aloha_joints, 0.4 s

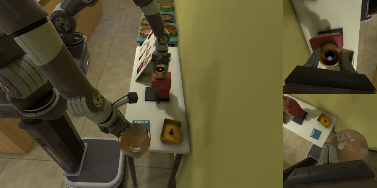R joints 26 -9 51 116 69 25 54, 359 -237 351, 36 27 -90, 58 -81 -1, 6. L joints 7 50 23 81 0 26 62, 491 238 201, 0 0 -100, -93 37 0, 58. Torso joints 864. Base. Camera 428 -558 862, -4 68 -73, 100 4 -3
[0.114, 0.867, 0.404, 1.416, -0.004, 0.456, 1.081, 0.62, 0.461, -0.158, 0.891, 2.017, 1.197, 0.440, 0.945, 0.07, 0.864, 0.000, 0.000, 0.000]

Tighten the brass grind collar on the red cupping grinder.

[0.113, 0.863, 0.410, 1.414, -0.009, 0.455, 0.266, 0.51, 0.461, -0.159, 0.892, 2.017, 1.198, 0.440, 0.944, 0.00, 0.864, 0.000, 0.000, 0.000]
